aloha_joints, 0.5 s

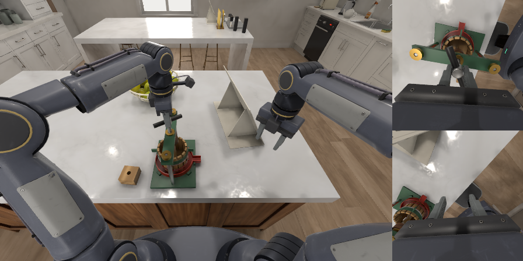R joints -32 4 -22 98 -19 83 59, 381 -239 278, 0 0 -100, -72 -70 0, 53. L joints -5 28 31 77 -30 91 -45, 466 101 289, 0 -1 -100, -99 -13 0, 26. Torso joints 589. Base. Head 0 47. Camera 52 0 682, 68 0 -73, 0 -100 0
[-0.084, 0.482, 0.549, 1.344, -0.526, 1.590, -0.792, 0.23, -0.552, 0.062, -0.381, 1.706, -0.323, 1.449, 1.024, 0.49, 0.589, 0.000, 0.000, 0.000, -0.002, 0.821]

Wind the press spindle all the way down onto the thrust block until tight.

[-0.067, 0.489, 0.577, 1.345, -0.540, 1.594, -0.964, 0.42, -0.552, 0.062, -0.381, 1.706, -0.323, 1.449, 1.023, 0.49, 0.589, 0.000, 0.000, 0.000, -0.001, 0.821]
